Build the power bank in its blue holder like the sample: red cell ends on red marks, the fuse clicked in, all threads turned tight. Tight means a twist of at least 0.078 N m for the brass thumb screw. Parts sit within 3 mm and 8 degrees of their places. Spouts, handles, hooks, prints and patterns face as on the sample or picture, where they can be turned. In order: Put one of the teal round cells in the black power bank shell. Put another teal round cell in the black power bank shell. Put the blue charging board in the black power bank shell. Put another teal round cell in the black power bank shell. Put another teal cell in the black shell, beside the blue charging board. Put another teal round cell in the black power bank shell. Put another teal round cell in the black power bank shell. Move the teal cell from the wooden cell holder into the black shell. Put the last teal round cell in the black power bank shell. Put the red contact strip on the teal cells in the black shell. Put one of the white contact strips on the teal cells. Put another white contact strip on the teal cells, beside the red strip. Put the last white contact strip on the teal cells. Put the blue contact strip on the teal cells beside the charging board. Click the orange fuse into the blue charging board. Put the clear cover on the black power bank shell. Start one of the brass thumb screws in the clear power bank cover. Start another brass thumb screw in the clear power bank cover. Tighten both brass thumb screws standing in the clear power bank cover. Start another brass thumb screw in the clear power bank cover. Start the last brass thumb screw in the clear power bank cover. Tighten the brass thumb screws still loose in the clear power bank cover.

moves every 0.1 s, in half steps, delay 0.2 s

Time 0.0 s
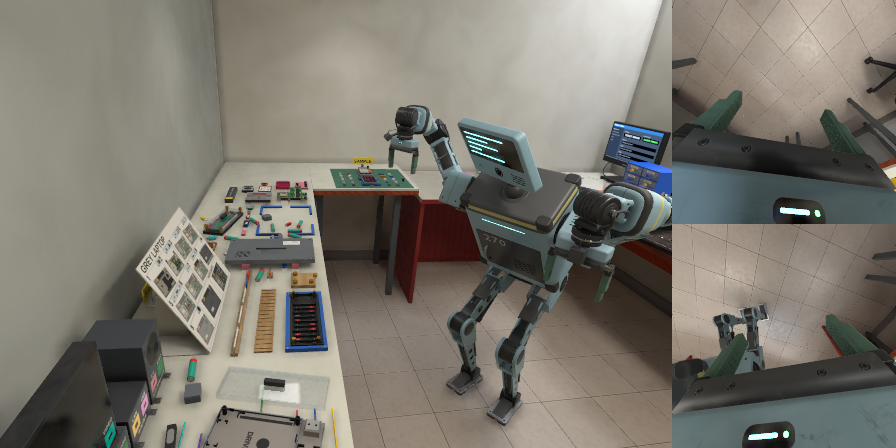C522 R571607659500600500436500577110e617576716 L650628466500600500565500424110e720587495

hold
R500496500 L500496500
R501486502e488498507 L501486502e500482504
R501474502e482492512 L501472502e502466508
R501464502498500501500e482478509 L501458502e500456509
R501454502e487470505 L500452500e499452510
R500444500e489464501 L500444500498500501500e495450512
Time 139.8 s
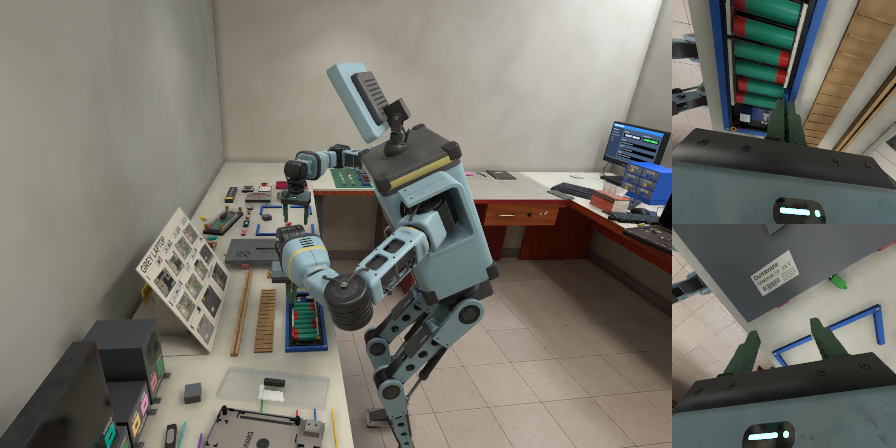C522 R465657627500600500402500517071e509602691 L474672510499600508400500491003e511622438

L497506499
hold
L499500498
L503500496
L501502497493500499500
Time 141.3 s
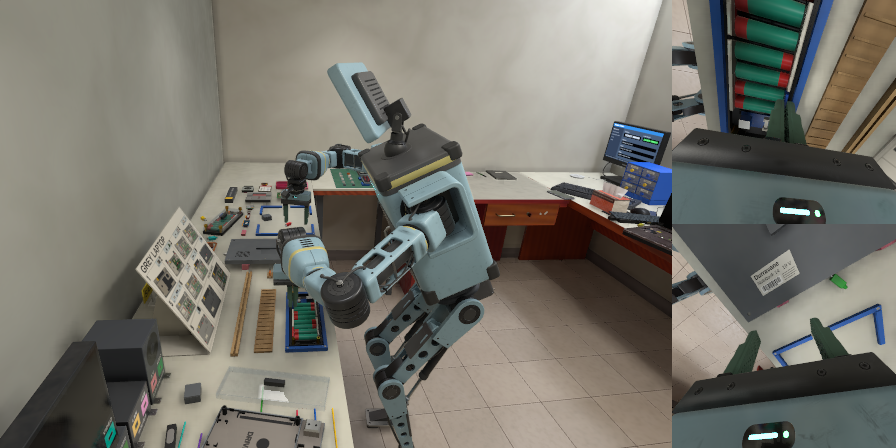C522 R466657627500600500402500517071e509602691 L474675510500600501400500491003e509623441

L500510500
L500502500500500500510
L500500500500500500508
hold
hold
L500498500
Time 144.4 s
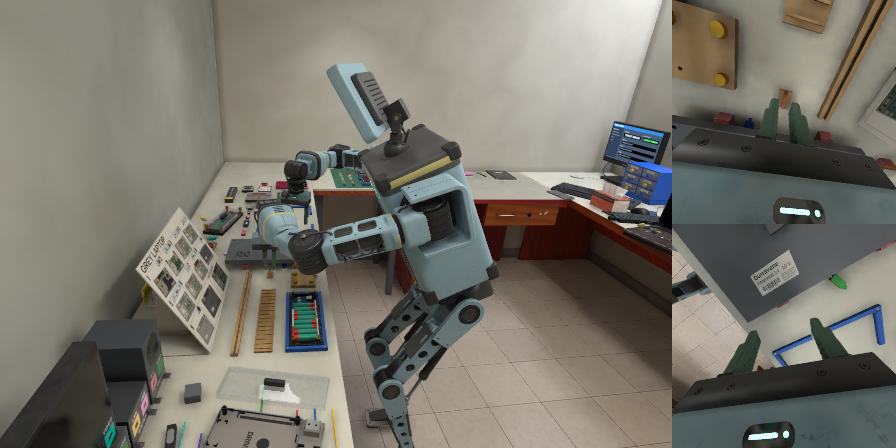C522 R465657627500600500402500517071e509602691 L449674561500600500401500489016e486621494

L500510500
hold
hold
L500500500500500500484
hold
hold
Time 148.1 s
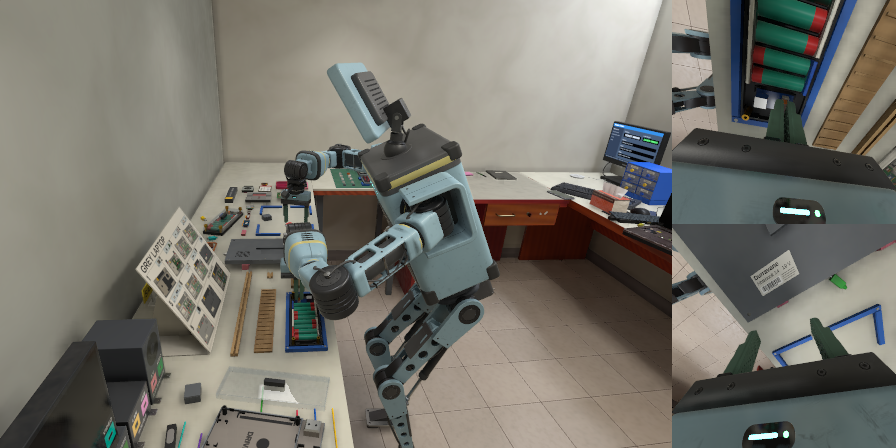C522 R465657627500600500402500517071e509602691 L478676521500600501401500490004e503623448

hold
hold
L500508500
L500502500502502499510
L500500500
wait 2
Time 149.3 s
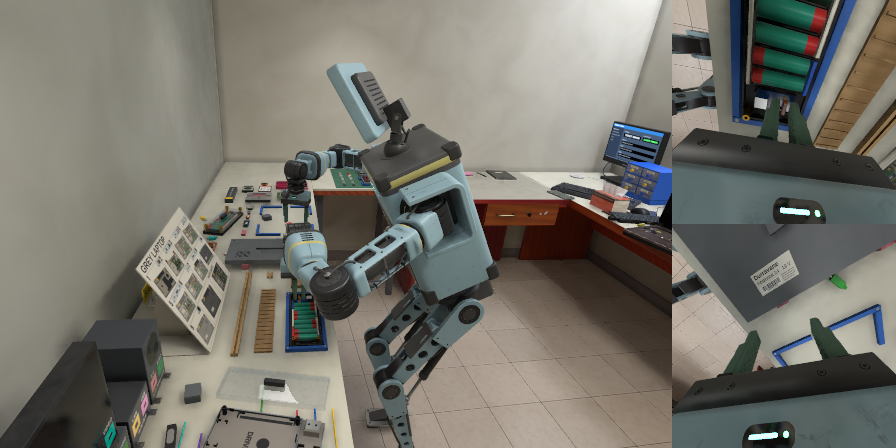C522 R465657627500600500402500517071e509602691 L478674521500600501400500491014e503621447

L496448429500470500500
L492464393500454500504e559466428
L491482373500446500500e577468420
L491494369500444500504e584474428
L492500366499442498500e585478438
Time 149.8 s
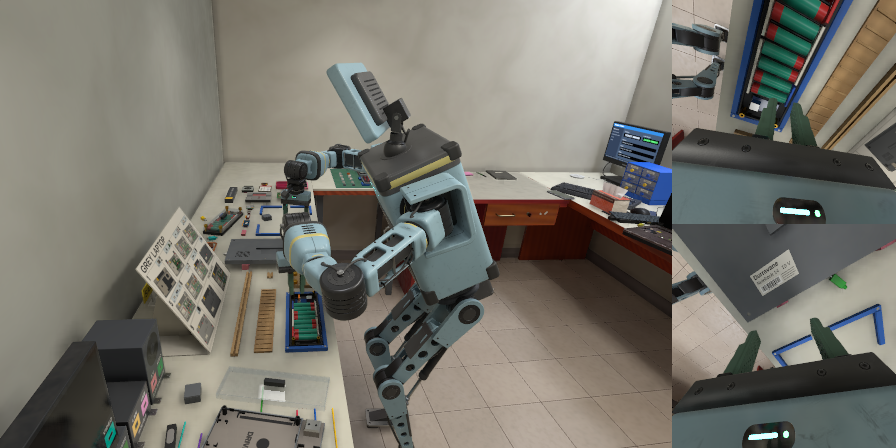C522 R465657627500600500402500517071e509602691 L476662503499600501407500463021e514613432

L492500366499442498504e582476449
L492500366500442500500
L491500369500442500504
L491500369498442501500
L492502371498444501503
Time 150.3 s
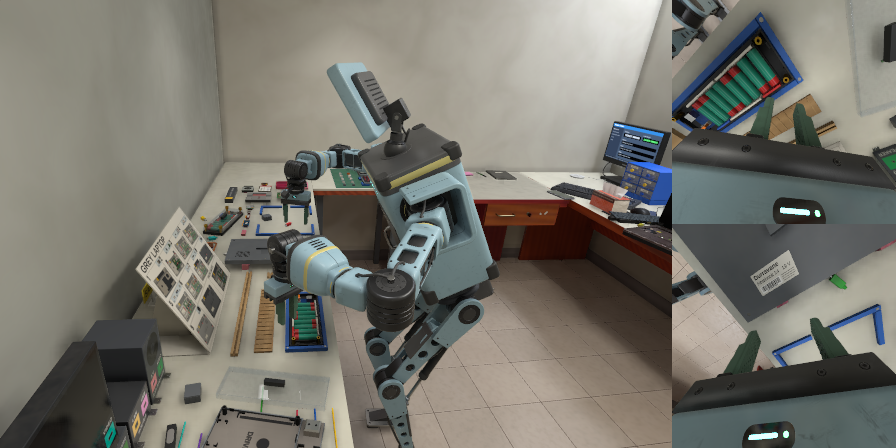C522 R465657627500600500402500517071e509602691 L472661462500600501445501417033e536607418

L492506379500448500500
L492512397500456500500
L494516430497470499500
L498516462497484499500
L500510487500494500500
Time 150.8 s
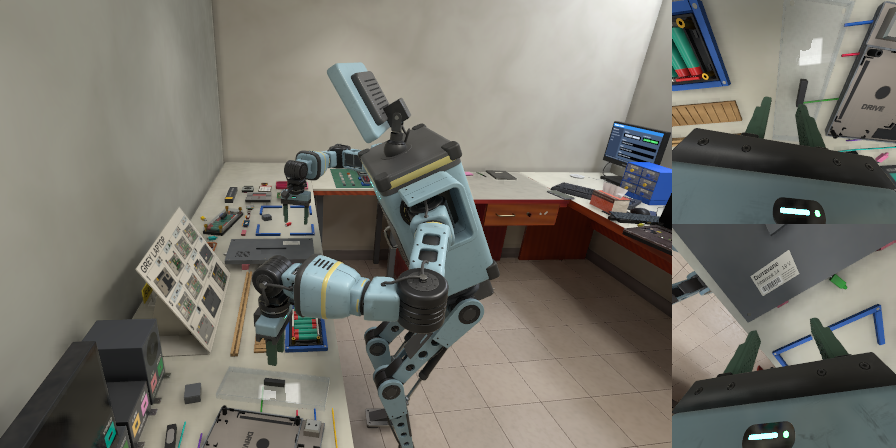C522 R465657627500600500402500517071e509602691 L470663434500600501483501401036e545605415

L500504496500498500500
hold
hold
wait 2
L499500503
hold
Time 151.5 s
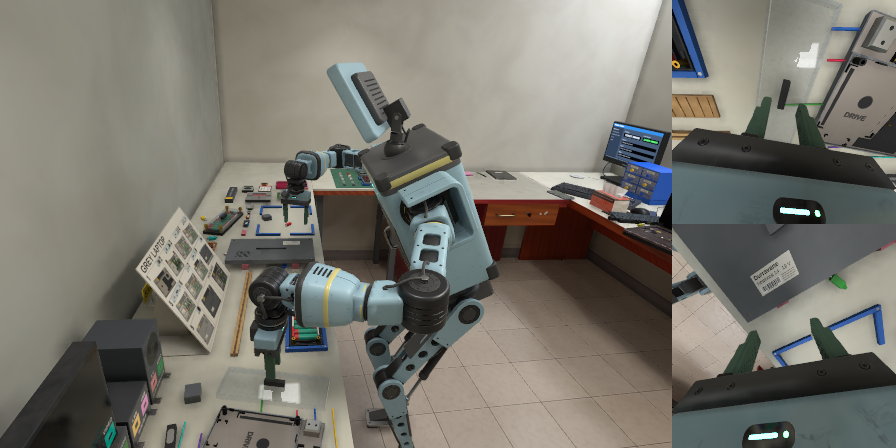C522 R465657627500600500402500517071e509602691 L470665431500600500488500401036e545605415

hold
hold
L500506500500500500497
L500514500
L502526499500500500492
L502534499
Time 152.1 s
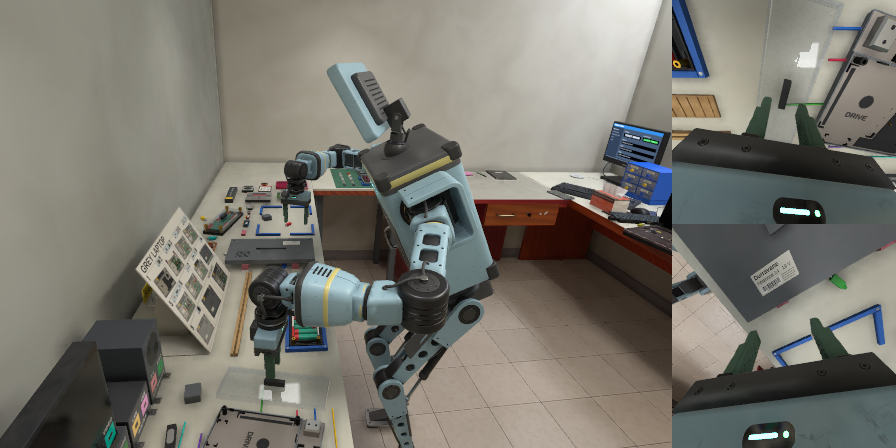C522 R465657627500600500402500517071e509602691 L469666431500600500488500401033e544606415

L502534499
L500528500
L500520500e496498500
L500514500
L500506500
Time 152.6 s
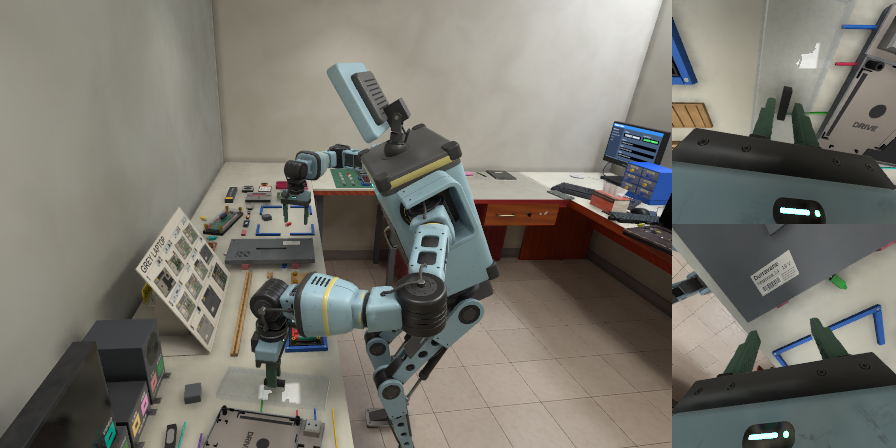C522 R465657627500600500402500517071e509602691 L470674431500600500488500401025e544607416

hold
hold
hold
L500500500500500500484
hold
hold
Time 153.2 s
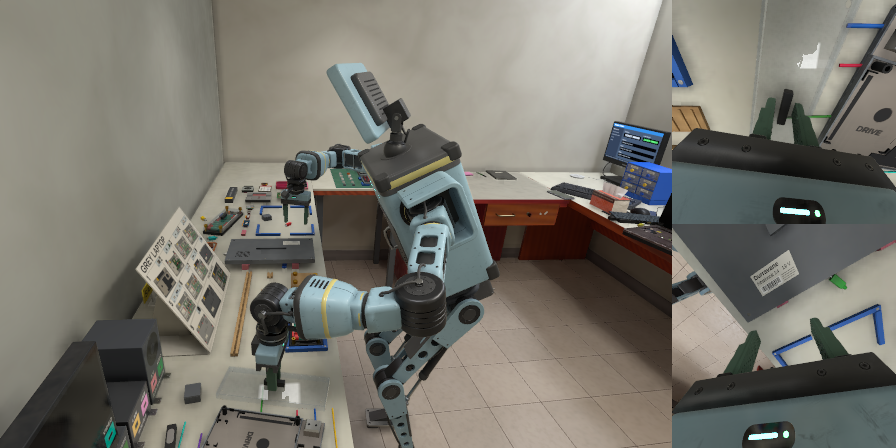C522 R465657627500600500402500517071e509602691 L470675431500600500488500401018e544607416

hold
L500492500
L500482500500500500497
L499464503
L502448508500504500500
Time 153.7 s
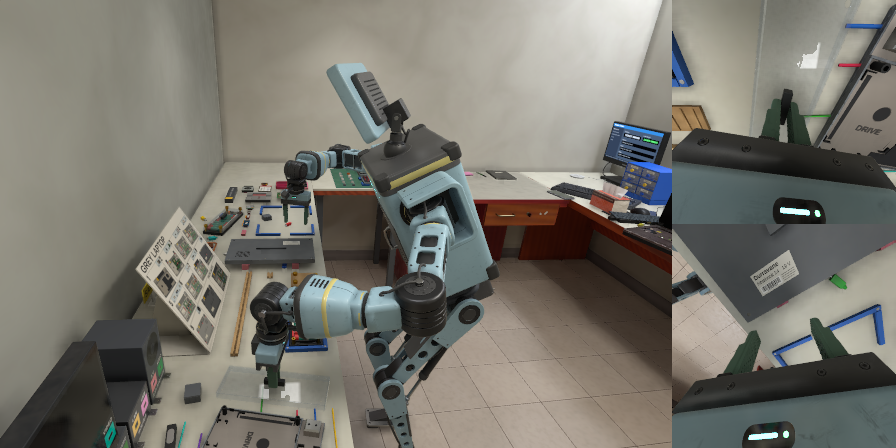C522 R465657627500600500402500517071e509602691 L470673432500600500488500401011e544607415

L506440533500520500500
L513440570500542500500
L519454599500558500500
L521476616500568500500
L523492624499574498500
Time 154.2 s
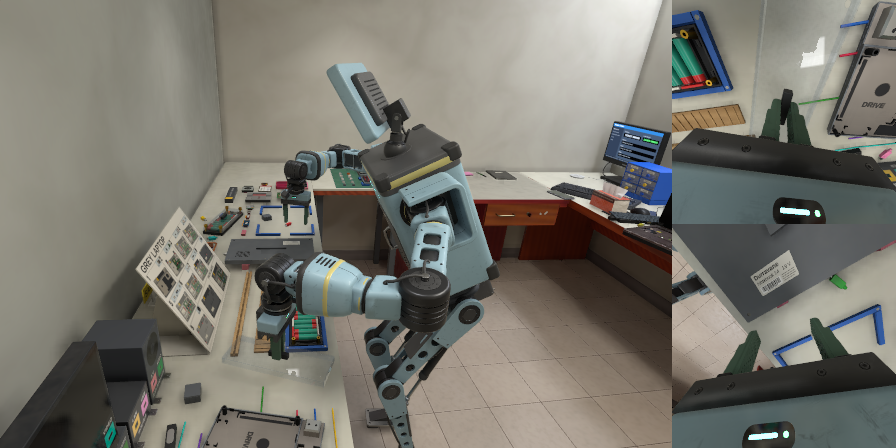C522 R465657627500600500402500517071e509602691 L473659448499600500455500411011e544604415

L523498626501576497500e450514518
L523500626502576499500e443512521
L523502626500574500500
L523510619500570500500
L520518605502562499500
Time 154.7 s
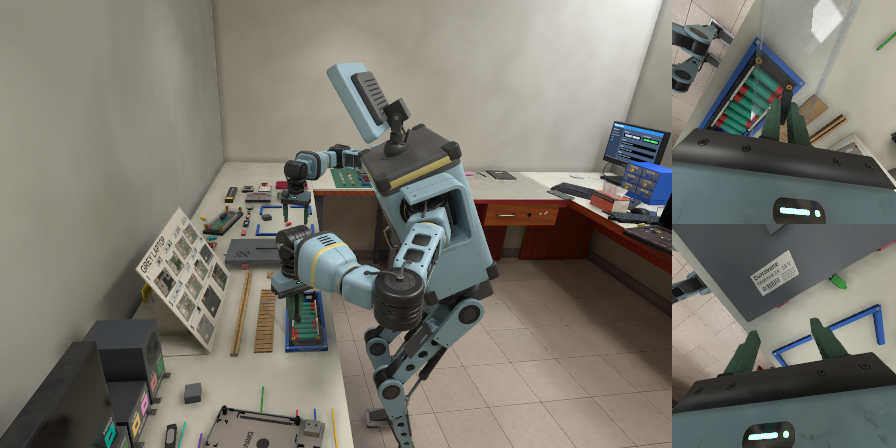C522 R465657627500600500402500517071e509602691 L480658479500600500410500456011e530608421

L516524576502544499500
L508526541500524500500
L504520516500510500500
L500510504
hold
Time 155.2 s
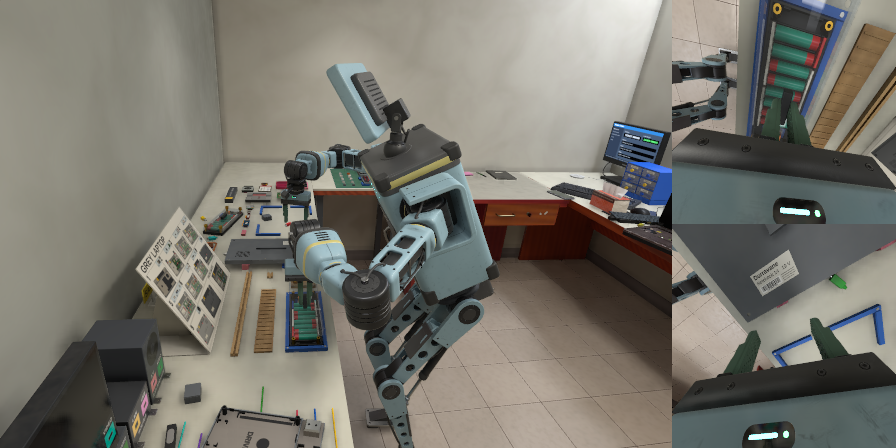C522 R465657627500600500402500517071e509602691 L484664497500600500400500490011e519614429

L500500500500500500500
hold
L501502502
L498506505
L498514508502500499500
L499522510
L499526510
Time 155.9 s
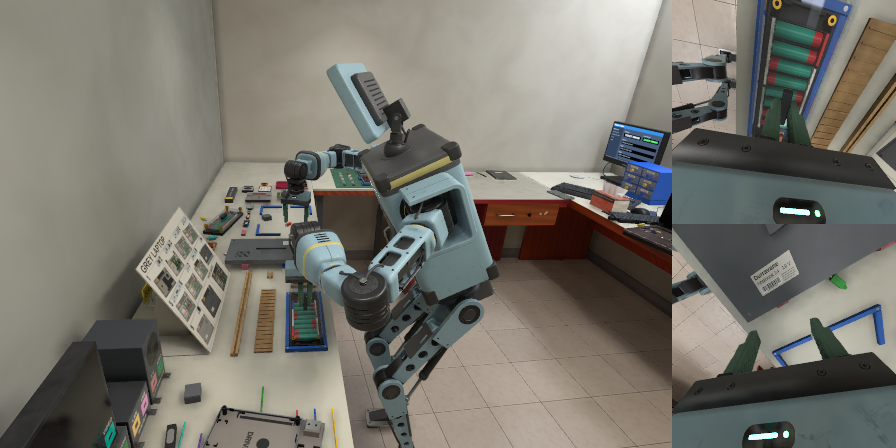C522 R465657627500600500402500517071e509602691 L483665498500600500400500490011e519615429

L498524505
L500520500
L500514500
L500508500
L500504500
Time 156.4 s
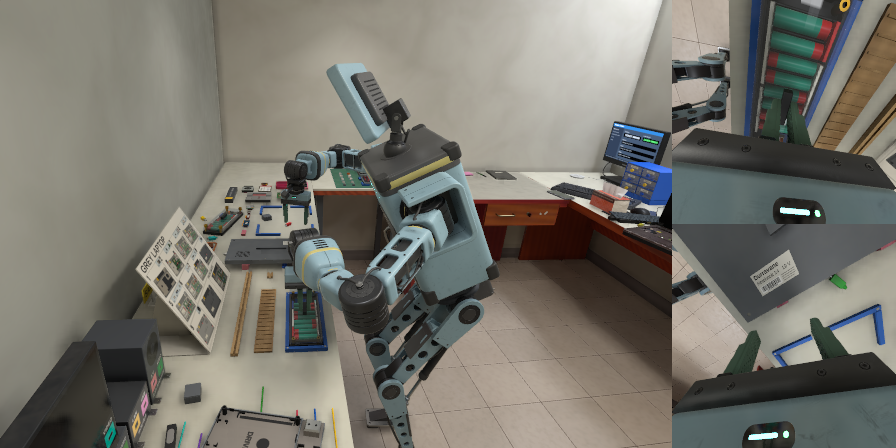C522 R465657627500600500402500517071e509602691 L483672499500600501400500490011e519618430

hold
hold
L500500500
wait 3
L500500500500500500513
hold
hold
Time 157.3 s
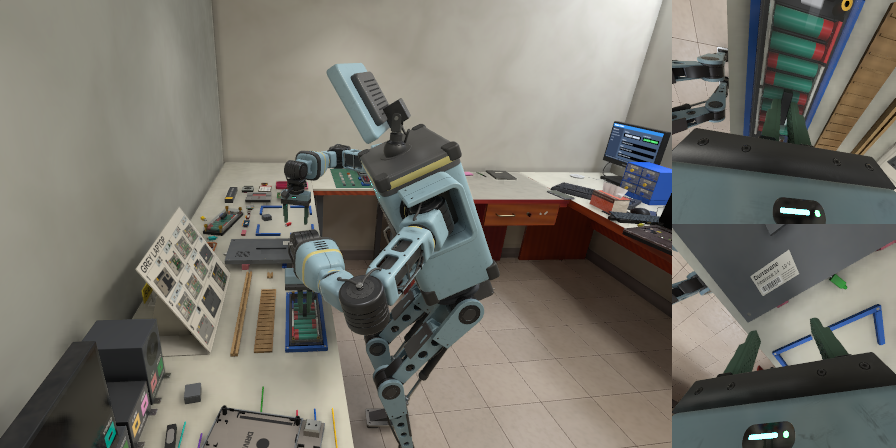C522 R465657627500600500402500517071e509602691 L483672499500600501400500490012e519618430

hold
L500496500
L500486500
L498472508500494500500
L493458529500480500500
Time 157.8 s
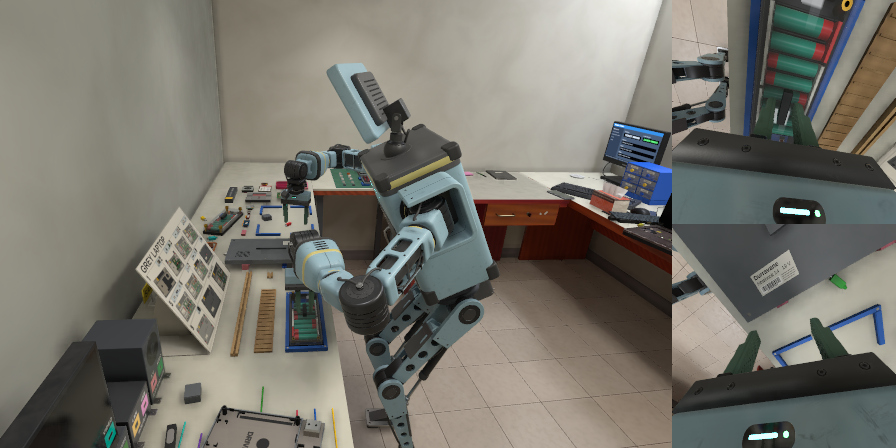C522 R465657627500600500402500517071e509602691 L483671499500600501400500490024e518618430

L486456558500462500504
L476468590500438500500
L471484615498420501508
L469494628498412501500e416518613
L469504628501410502503e425496613
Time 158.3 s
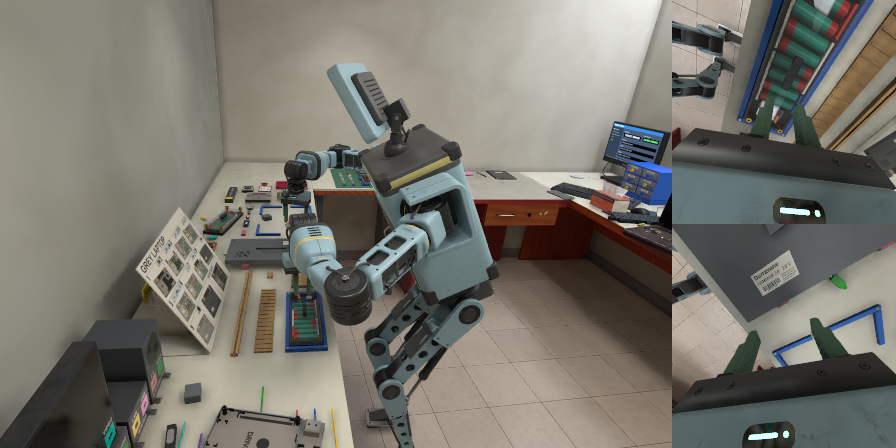C522 R465657627500600500402500517071e509602691 L480662514500600501411500455033e503620446

L470516614501418502500e439480598
L475524593501432502500e459486584
L485530556501458502500e482504551
L493528524501480502500
L498518505
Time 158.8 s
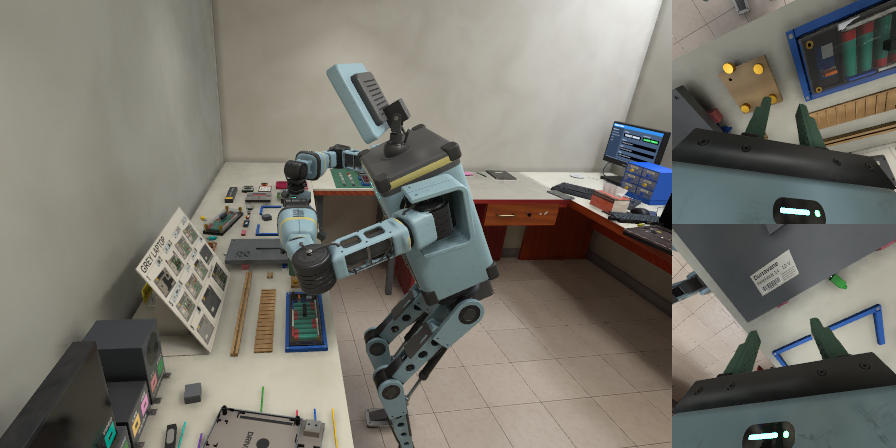C522 R465657627500600500402500517071e509602691 L473665545500600500462500407036e489619471

hold
hold
hold
L500508500500500500494
L503518501500500500490
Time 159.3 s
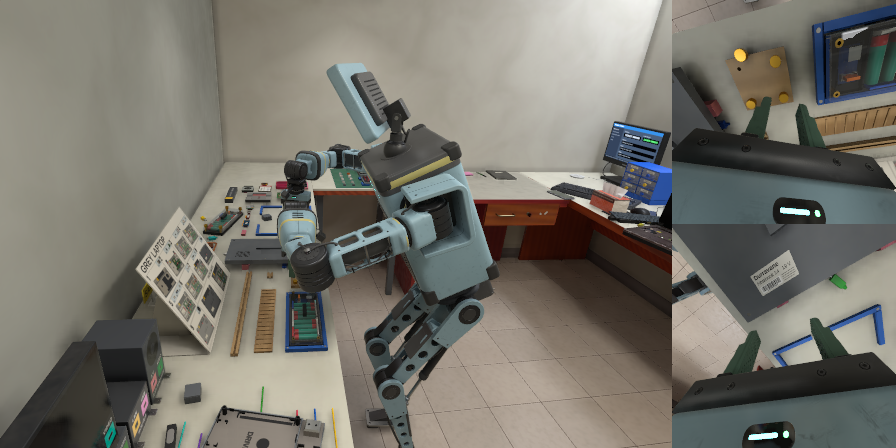C522 R465657627500600500402500517071e509602691 L472668546500600500467500406036e490620471

L503528501
L500532500
L499528498
L500520500
L500510500
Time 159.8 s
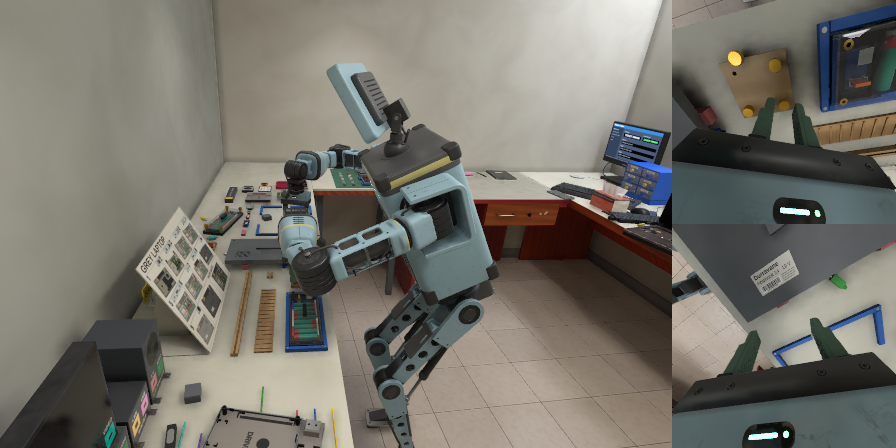C522 R465657627500600500402500517071e509602691 L473675546500600500467500406026e491623471

hold
hold
L500500500500500500486
hold
hold
hold
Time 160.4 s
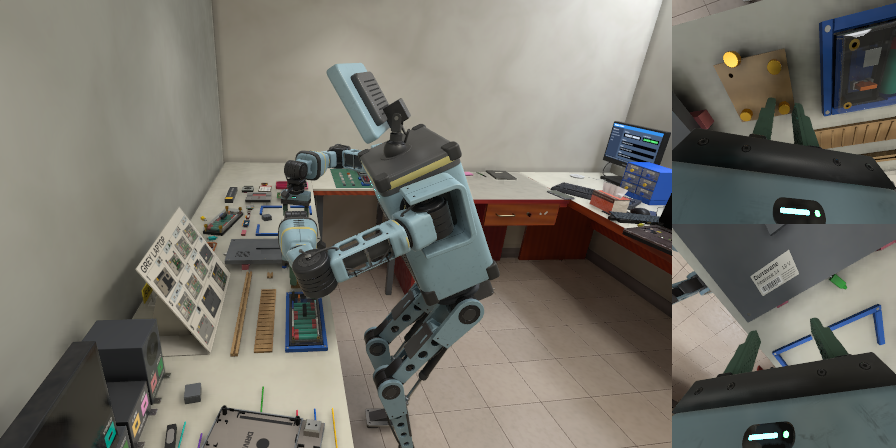C522 R465657627500600500402500517071e509602691 L473676546500600500467500406015e491624471

L500498500
L500488500
L500474500
L501458493500494500500
L501446477500480500500
L505448443500452500500
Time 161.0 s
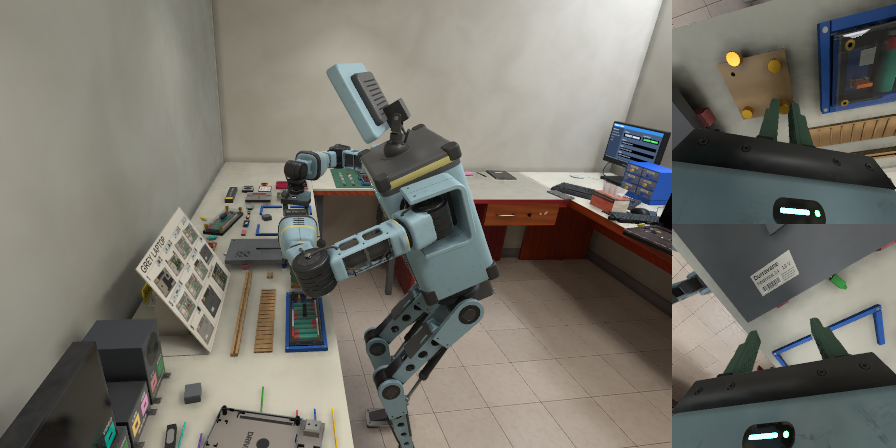C522 R465657627500600500402500517071e509602691 L473671546500600500469500405014e490622471

R501500497500498500500 L508458409500426500500e530484420
R501500486500490500500 L509474391500412500500e546490405
R503502467500478500493 L511488385500406500500e557498403
R504504439500458500500 L511498385500404500500e568502407
R508506414500438500491 L511500385500404500500e573498413
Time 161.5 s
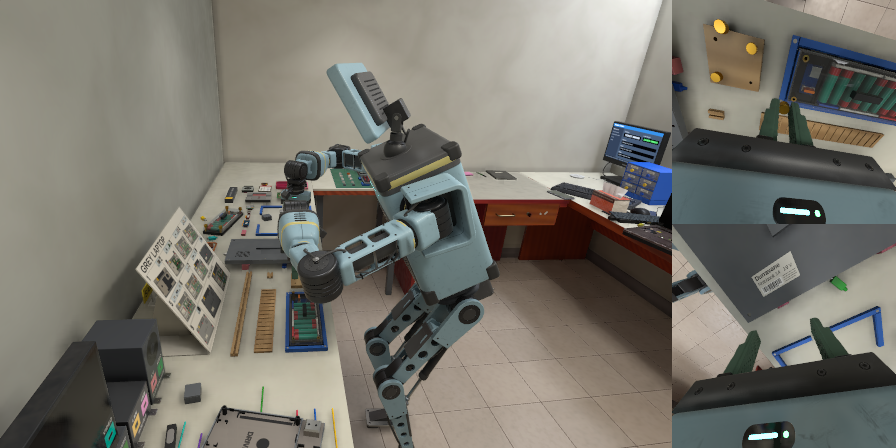C522 R465657625500600500401500512071e506603689 L474661525500600500526500404014e500619450

R509506391500422500500 L510500383500404500500e579492419
R511510376500412500493 L510502383500404500500e582488424
R510508372498408501500 L509502386500404500500e584482432
R513510373498408501493 L510504388500406500500
R511510373498408501500 L509508398498416501500
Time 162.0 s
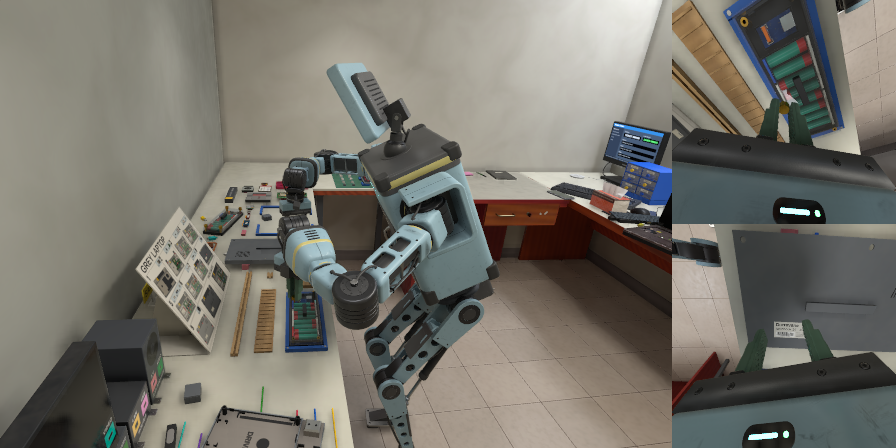C522 R467659598500600501415501447049e486607669 L476662493500600500593500462014e521616428

R512516375498410501494 L509514411498428501500
R510524388498420501500 L504518441500450500500
R508532409498434501500 L504520469500474500500
R505532445498460501500 L501514488500490500500
R502528474498482501500
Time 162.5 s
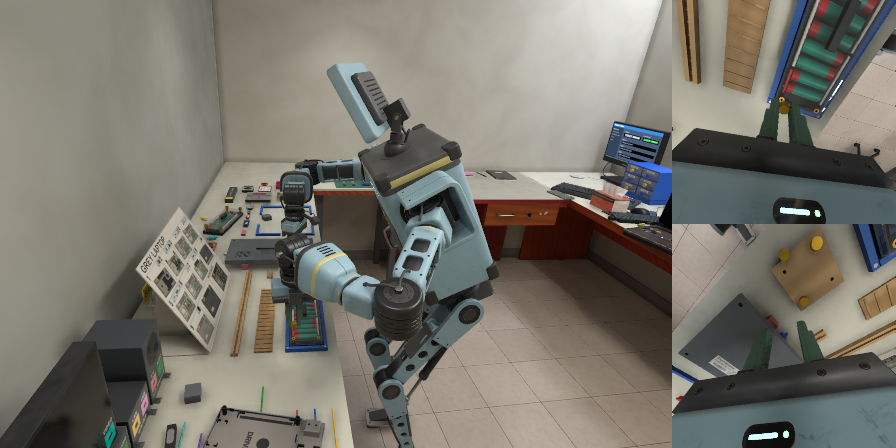C522 R470664565500600501481501402036e474611640 L478665470500600500597500526014e536613419

R501518493
hold
R500500500500500500500
hold
R500500500500500500493
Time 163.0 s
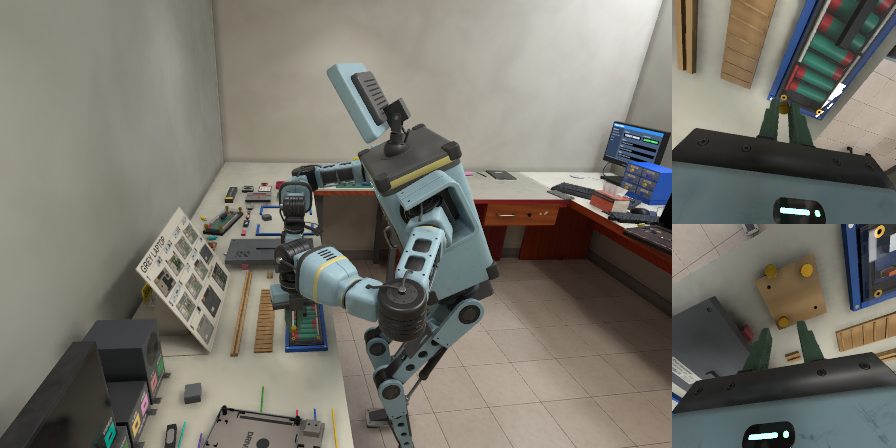C522 R470669560500600500494500400036e474613636 L478666470500600500596500528014e536613419

R499508503e499496503
R499518503500500500491
R498526501
R500532500
R500528500
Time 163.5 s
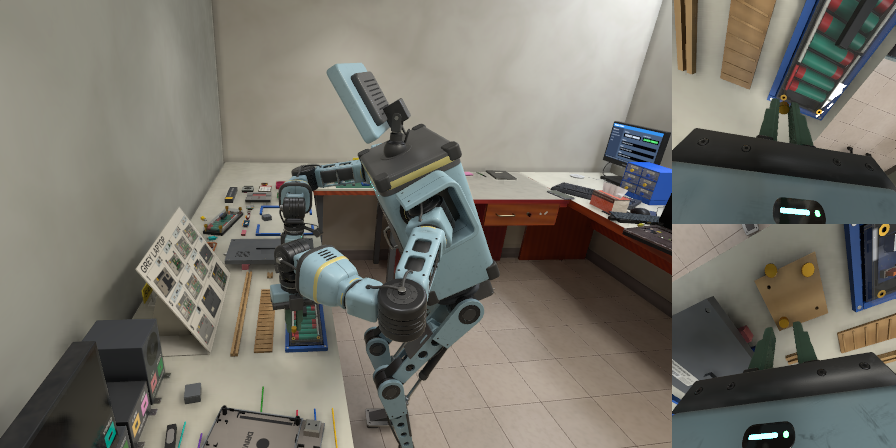C522 R470671560500600500495500400026e474614636 L478666470500600500596500528014e536613419

R500520500
R500510500
hold
hold
R500500500500500500485
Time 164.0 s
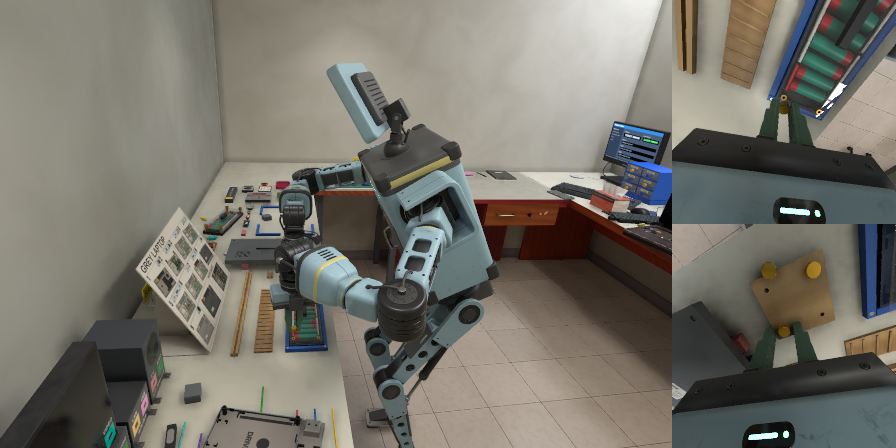C522 R470677560500600500495500400026e475616636 L478666470500600500596500528014e536613419

hold
hold
hold
R500498500
R500488500
R500474500
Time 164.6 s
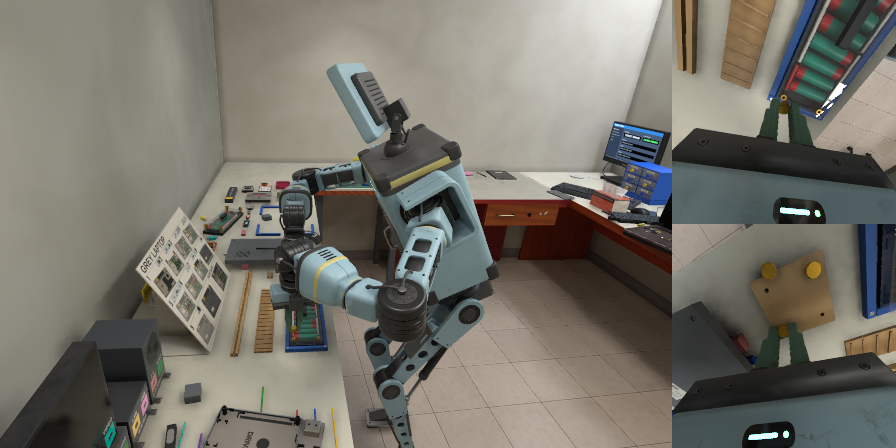C522 R470677560500600500495500400015e475616636 L478666470500600500596500528014e536613419

R503458496500494500500
R509446486500482500500
R520444465500454500500
R531456444500426500500
R538472432500410500500
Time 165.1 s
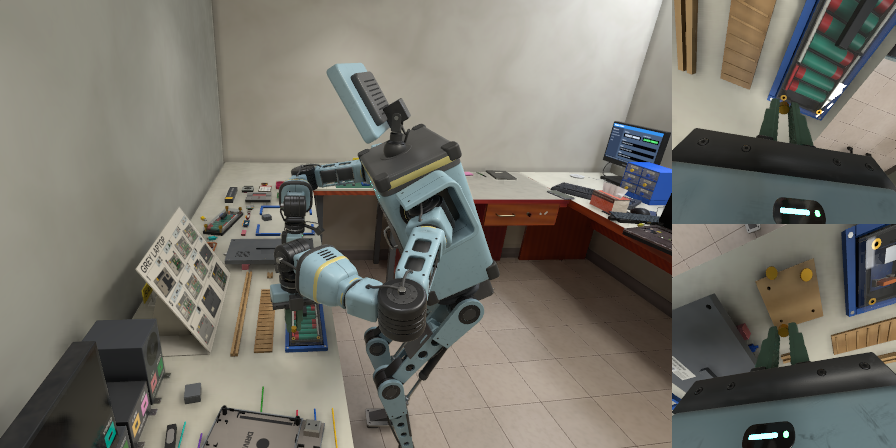C522 R472665556500600500512500401015e473610633 L478666470500600500596500528014e536613419

R539488429498406501500e495482428
R540498431497406499500
R539502434498408501500
R537508437498416501500
R530514445498428501500
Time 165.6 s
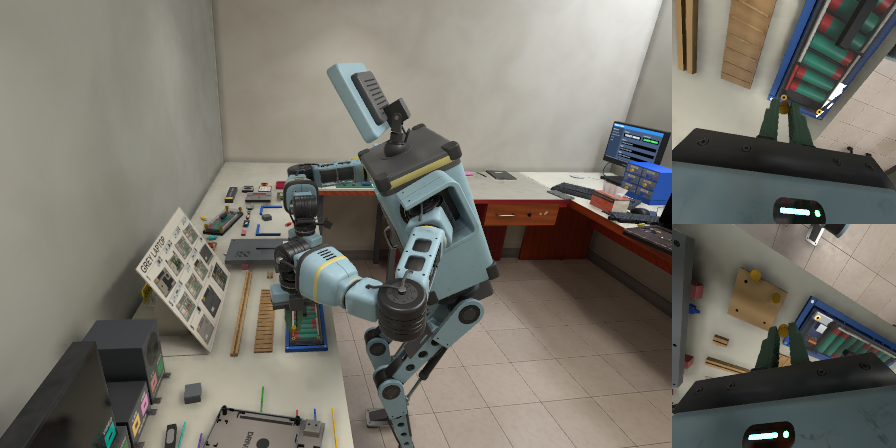C522 R482662537500600501584500445015e471606613 L478666470500600500596500528014e536613419

R520518462498450501500
R512518480498472501500
R505512493499488498500
hold
hold
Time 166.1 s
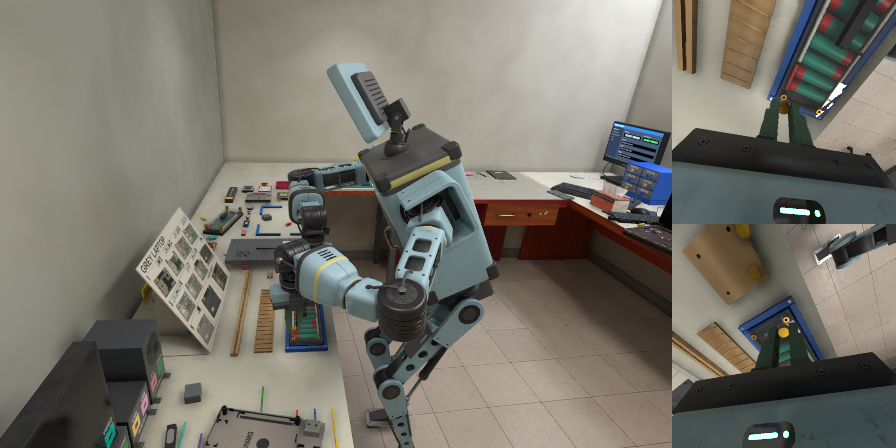C522 R486666528500600500599500483015e473608604 L478666470500600500596500528014e536613419

hold
R502510499501500502500 L500508500
R504520498502500504500 L499516503
R504522498 L499518503
R502518499 L500516500
R500516500 L500514500
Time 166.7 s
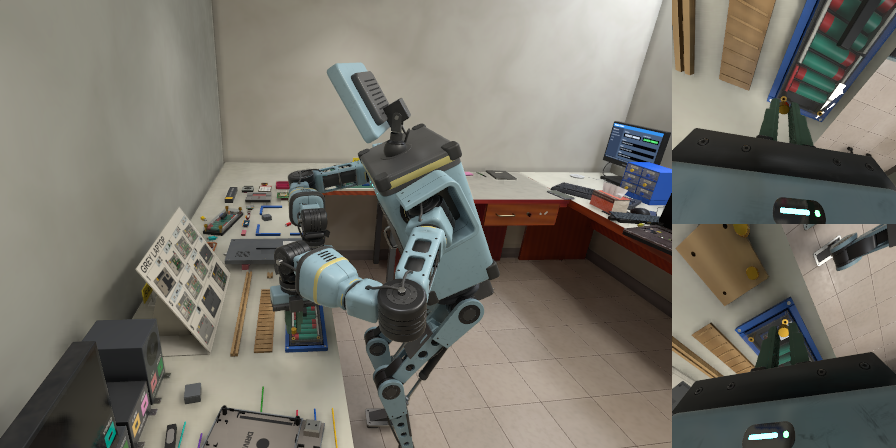C522 R487669528499600501599501483015e474610603 L478668470500600500596500528014e536614420

R500514500500510500500 L500512500500508500500
R500508500502550499500 L500508500500550500500
R500502500502594499500e502510499 L500502500500594500500
R500502500502614499500 L500502500502614499500e500488496
R500502500502620499500 L500502500502618499500
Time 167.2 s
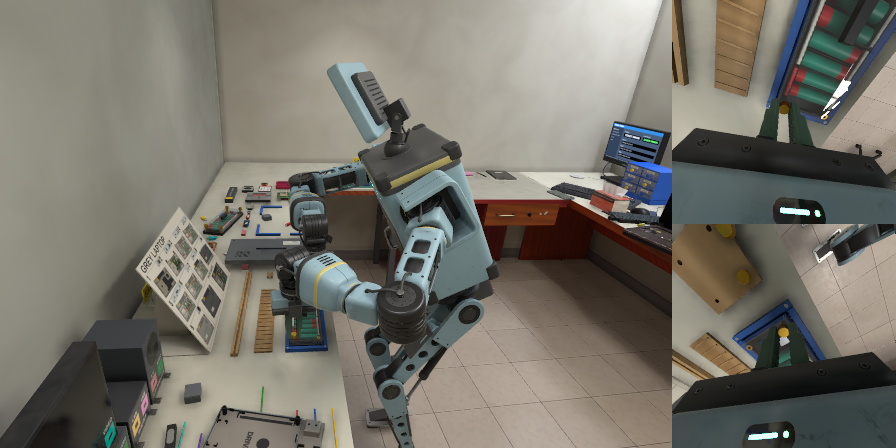C522 R487672528499600501591501459015e474612603 L478671470500600500600500503014e536615420

R500502500504618498500 L498502501500618500500
R500502500503620496500 L498502501500620500500
R500502500501618497500 L498502501501620497500
R500502500502620499500 L498502501501620497500e496492500
R500502500504620498500 L498502501500618500500
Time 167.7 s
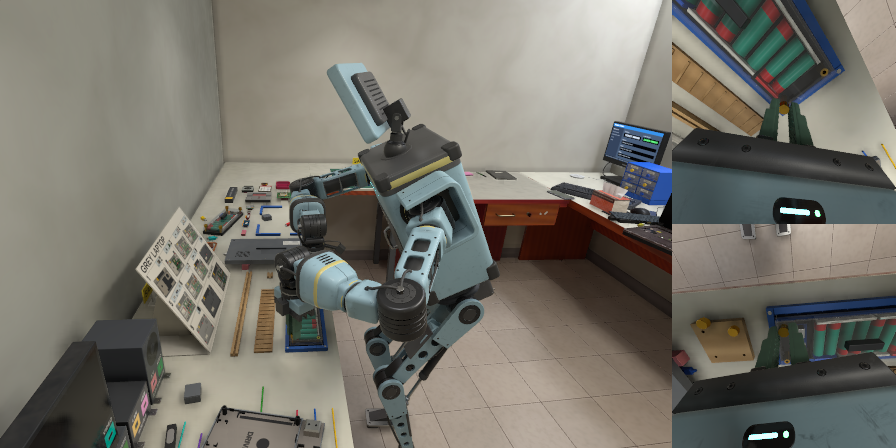C522 R487672528501600501503501400015e476618604 L478671470500600500547500412014e536613419

R499502498503620496500 L498502501500618500500
R499502498501618497500e508524502 L498502501502618499500
R499502498501620497500 L498502501501620497500
R499502498501620497500 L499502503502620499500
R496502497501620497500 L499502503502620499500e496492500
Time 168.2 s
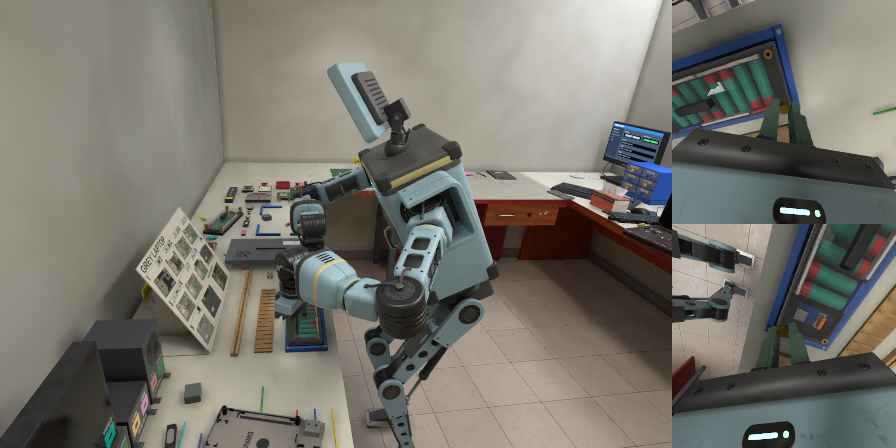C522 R487672528501600500411501454015e478625604 L478671470500600500441500419014e535611419

R496502497501618497500 L499502503502618499500
R495502498502618499500 L499502503502618499500
R495502498502618499500 L499502503501618497500
R495502498502616499500e519530497 L499502503501616497500
R493504499500614500500 L501502502502614499500
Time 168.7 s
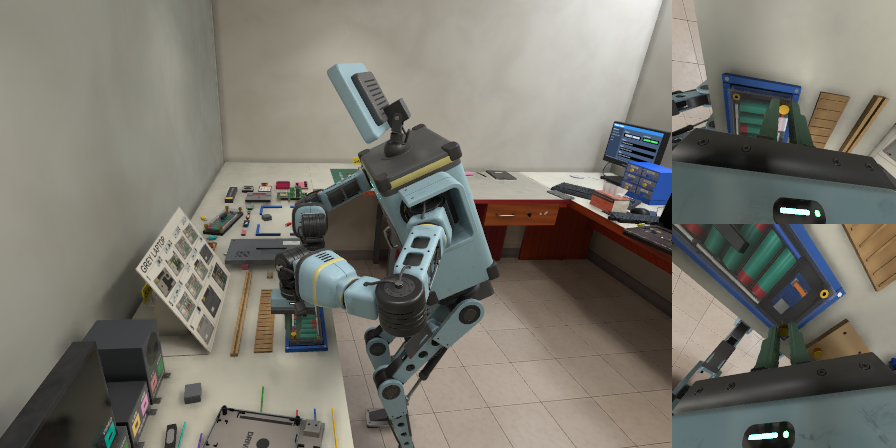C522 R488672528501600499419501559015e483634604 L478671470500600500402500517014e535610419

R491504500500612500500 L501502502502612499500e499490498
R491504500502614499500 L501502502501612497500
R489504501502616499500 L501502502501614497500
R490504503503616501500e530530488 L499502503499614498500
R490504503503614501500e517516493 L498502501499614498500
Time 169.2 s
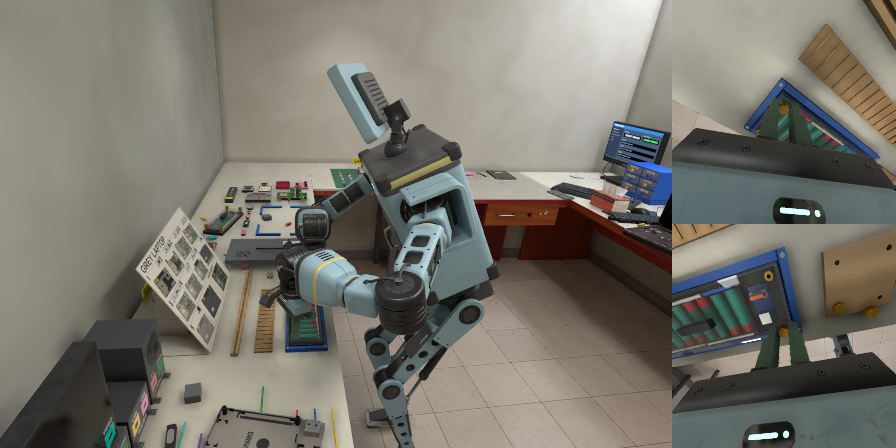C522 R488672528500600498523502597015e490644601 L478671470499600500478500598014e535609419

R490504503503584501500e505504497 L498502501501584497500
R490504503503540501500 L498502501502538499500
hold
L498502501500500500500
R498500501500500500500
